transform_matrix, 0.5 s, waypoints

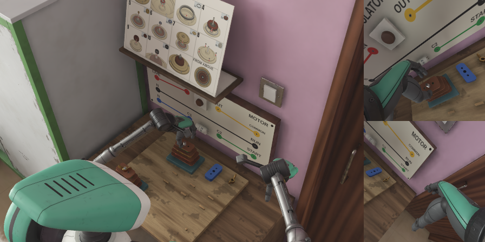R 507 -307 273, 0 0 -100, 100 0 0, 96, tips 15 -12 123, 21 106 124, 4 106 125, -13 107 122, -28 104 102. L 640 80 145, 2 -4 -100, -99 15 -2, 45, tips 15 -18 125, 24 -77 126, 6 -77 125, -10 -40 61, -22 -40 54. Base. Camera -306 -464 1385, 60 35 -72, 48 -88 -3
right matrix: 0.000 1.000 -0.001 0.507 1.000 0.000 0.000 -0.307 0.000 -0.001 -1.000 0.273; gripper: 0.096; thumb: 0.015 -0.012 0.123; index: 0.021 0.106 0.124; middle: 0.004 0.106 0.125; ring: -0.013 0.107 0.122; little: -0.028 0.104 0.102
left matrix: -0.149 -0.989 0.018 0.640 -0.988 0.148 -0.036 0.080 0.033 -0.024 -0.999 0.145; gripper: 0.045; thumb: 0.015 -0.018 0.125; index: 0.024 -0.077 0.126; middle: 0.006 -0.077 0.125; ring: -0.010 -0.040 0.061; little: -0.022 -0.040 0.054
base: 0.000 0.000 0.000

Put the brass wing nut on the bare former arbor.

right matrix: 0.000 1.000 0.000 0.506 1.000 0.000 0.000 -0.307 0.000 0.000 -1.000 0.273
left matrix: -0.650 -0.743 0.159 0.634 -0.757 0.652 -0.046 0.003 -0.070 -0.150 -0.986 0.128; gripper: 0.054; thumb: 0.015 -0.012 0.125; index: 0.024 -0.081 0.126; middle: 0.006 -0.081 0.125; ring: -0.010 -0.041 0.065; little: -0.021 -0.040 0.059
